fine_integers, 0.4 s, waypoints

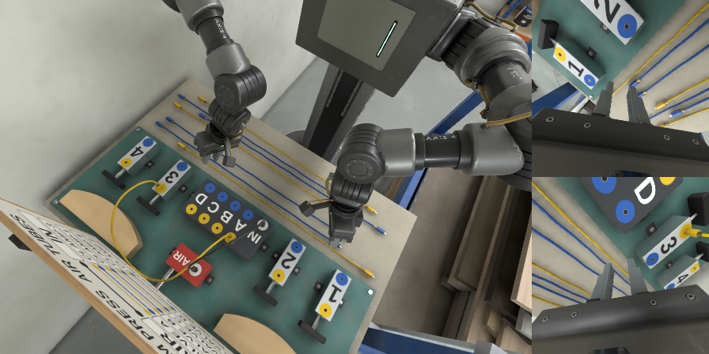R 582 -152 96, 23 -23 -95, 88 -37 30, 24. L 569 250 117, 21 24 -95, -85 -43 -30, 24. Base. Camera 809 159 768, -37 -20 -91, -59 80 7
58191,-15194,9649,23596,15367,933,2369,56886,24969,11741,-24185,14521,-813,2370,0,0,0

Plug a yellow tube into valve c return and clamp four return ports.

57460,-24371,7040,19945,18696,-3571,2369,55682,37156,7380,-20795,17894,3780,2370,-5,0,0
